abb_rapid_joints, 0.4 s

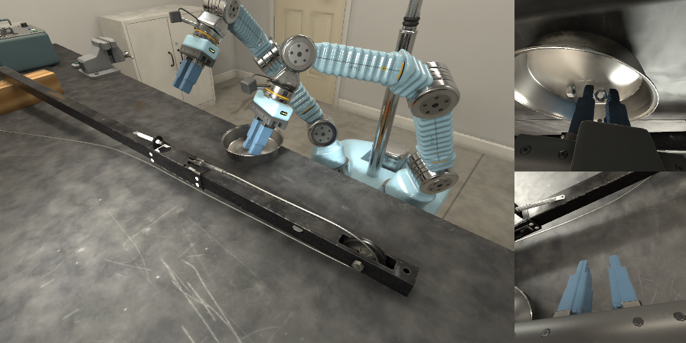R joints 49 21 90 65 -61 83 -158, 565 -321 989, 67 -5 -74, -7 -100 0, 24. L joints -38 33 10 61 -33 74 -152, 549 -86 891, 47 -17 -87, 33 94 -1, 18. Torso joints 250. Camera 944 334 1253, -55 -58 -60, -70 71 -4
T_ROB_R: MoveAbsJ [49.3,21.1,89.9,65.1,-60.5,83.4,-158.2], vmax, fine, tool0;
T_ROB_R: g_MoveTo 24.2;
T_ROB_L: MoveAbsJ [-38.2,32.5,10.4,61.4,-32.6,74.4,-152.4], vmax, fine, tool0;
T_ROB_L: g_MoveTo 17.9;
Set_torso [250.4];

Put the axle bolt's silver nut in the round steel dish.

T_ROB_R: MoveAbsJ [49.2,21.2,89.8,65.1,-60.5,83.4,-158.2], vmax, fine, tool0;
T_ROB_L: MoveAbsJ [-38.2,32.7,10.4,61.0,-32.6,74.7,-152.6], vmax, fine, tool0;
T_ROB_L: g_MoveTo 30.3;
